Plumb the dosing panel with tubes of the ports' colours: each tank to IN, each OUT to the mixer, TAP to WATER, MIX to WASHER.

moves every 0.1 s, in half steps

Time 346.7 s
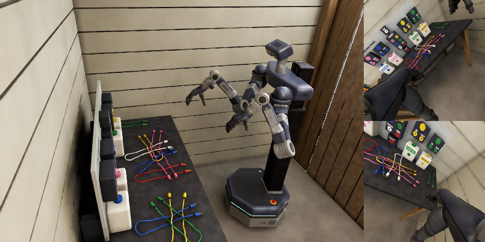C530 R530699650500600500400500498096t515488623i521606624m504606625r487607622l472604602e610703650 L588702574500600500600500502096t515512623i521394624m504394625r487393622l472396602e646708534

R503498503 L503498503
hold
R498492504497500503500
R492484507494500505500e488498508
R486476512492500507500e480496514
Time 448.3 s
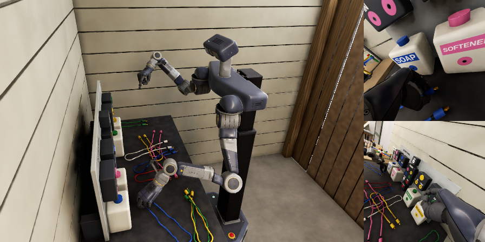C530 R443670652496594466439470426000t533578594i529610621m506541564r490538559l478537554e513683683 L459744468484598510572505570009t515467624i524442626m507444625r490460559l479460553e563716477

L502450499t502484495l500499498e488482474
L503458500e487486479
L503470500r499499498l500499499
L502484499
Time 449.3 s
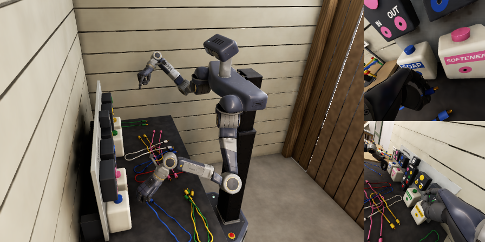C530 R443670652496594466439470426000t533578594i529610621m506541564r490538559l478537554e513683683 L459736468484598510572505570009t515467624i524443626m507444625r490457556l478458551e561713472

L506498482510486494500
L506498479515480490500
L506500479516478489500
L506500482519476489500
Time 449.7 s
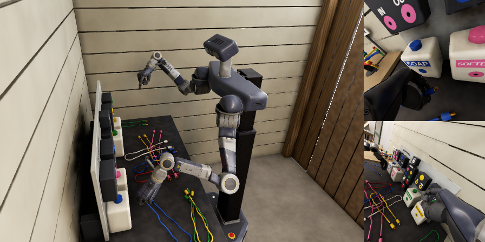C530 R443670652496594466439470426000t533578594i529610621m506541564r490538559l478537554e513683683 L460736464489598518561492579009t515467624i524443626m507444625r490457556l478458551e557711470

L506498482519474489500
L508498482519472489500
L508498482521474490500
L507498481522474492500e481486487
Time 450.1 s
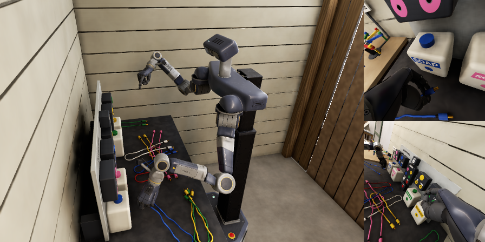C530 R443670652496594466439470426000t533578594i529610621m506541564r490538559l478537554e513683683 L461736461492595529545477586009t515467624i524443626m507444625r490457556l478458551e551709468

L507498481523474493500e484486487
L506498482523474493500
L506500482523474496500
L504500483521474497500
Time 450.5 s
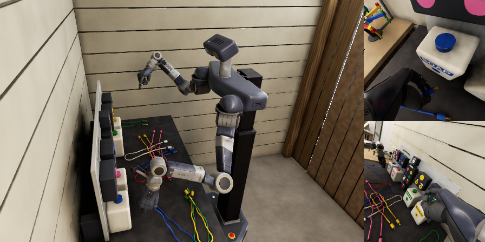C530 R443670652496594466439470426000t533578594i529610621m506541564r490538559l478537554e513683683 L462736458489589544526460588009t515467624i524443626m507444625r490457556l478458551e548707466

L504500483523474499500
L505500485523474499500
L502502487523474499500
L501504489524474500500
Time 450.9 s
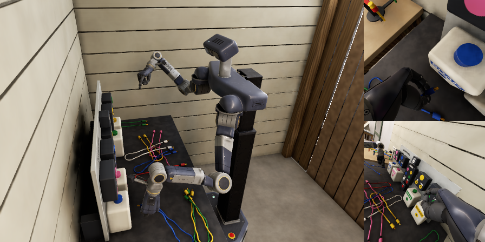C530 R443670652496594466439470426000t533578594i529610621m506541564r490538559l478537554e513683683 L462736455479579557506443582009t515467624i524443626m507444625r490457556l478458551e546707466

L501504489524474503500
L501504492522474505500
L500506494522474505500
L500508497522474505500e505506506
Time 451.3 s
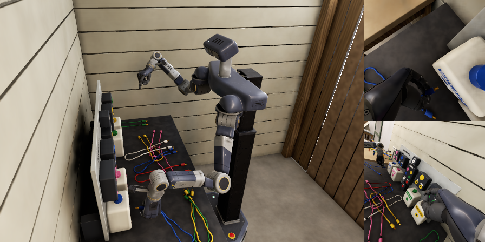C530 R443670652496594466439470426000t533578594i529610621m506541564r490538559l478537554e513683683 L461736453467569564494431572009t515467624i524443626m507444625r490457556l478458551e546708468

L499510498518478506500
L498512501515482505500
L497510505508488503500
L497506505
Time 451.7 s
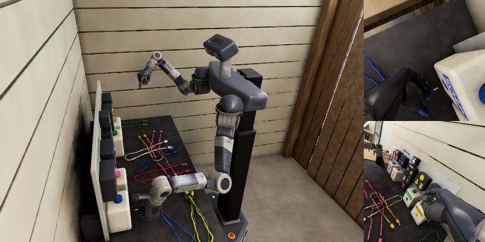C530 R443670652496594466439470426000t533578594i529610621m506541564r490538559l478537554e513683683 L460739454453559566486421560009t515467624i524443626m507444625r490457556l478458551e547710470

L500502503501498502500
hold
L503500500500500500500
hold
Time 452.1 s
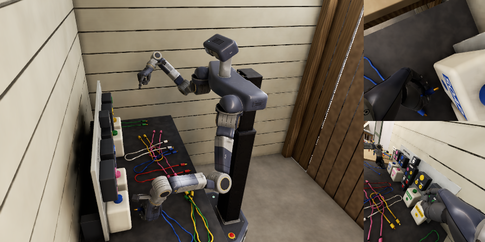C530 R443670652496594466439470426000t533578594i529610621m506541564r490538559l478537554e513683683 L460739454452558566486421559009t515467624i524443626m507444625r490457556l478458551e547711471

hold
L502498499
L499498498502502499500
L492496497502502496500
